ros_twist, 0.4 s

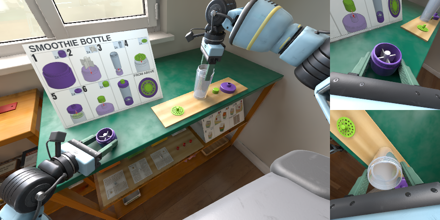R 609 -377 972, 1 1 -100, 94 -34 1, 70. L 518 65 856, 61 -68 -40, -75 -67 0, 61. Camera 208 -31 1255, 65 -27 -71, -38 -93 0

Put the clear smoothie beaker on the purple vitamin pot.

right_twist: {linear: {x: -0.006, y: 0.048, z: 0.090}, angular: {x: -0.01, y: -0.02, z: 0.56}}
right_gripper: {position: 0.060}
left_twist: {linear: {x: 0.000, y: -0.001, z: 0.000}, angular: {x: 0.00, y: 0.00, z: 0.00}}
left_gripper: {position: 0.051}
